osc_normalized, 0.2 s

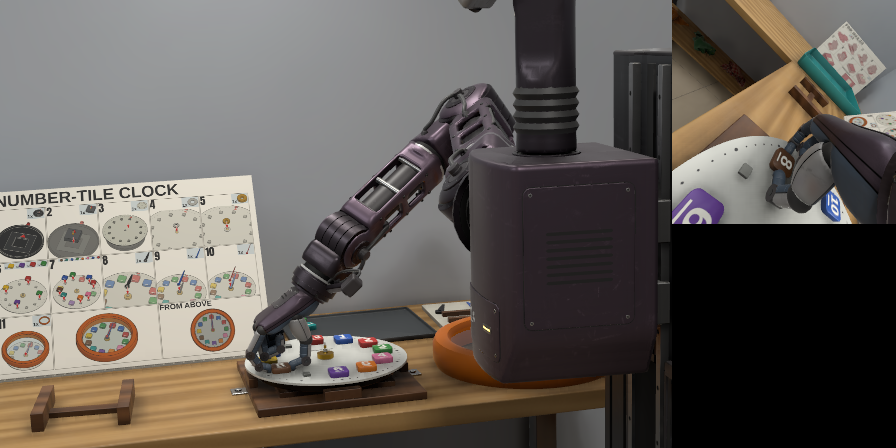R 313 -374 815, 1 -1 -100, 99 10 1, 12, tips 14 22 90, 14 56 91, 6 38 53, -9 35 48, -18 35 43. Base. Camera 391 1105 1276, -11 -98 -17, -99 12 -4

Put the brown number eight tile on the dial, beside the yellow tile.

[0.000, 0.000, 0.000, 0.000, 0.000, 0.000, 0.57, 0.000, -0.039, 0.003, 0.000, 0.033, 0.004, 0.000, 0.000, 0.000, 0.000, 0.000, 0.000, -0.001, -0.009, 0.000, 0.000, 0.000, 0.000]
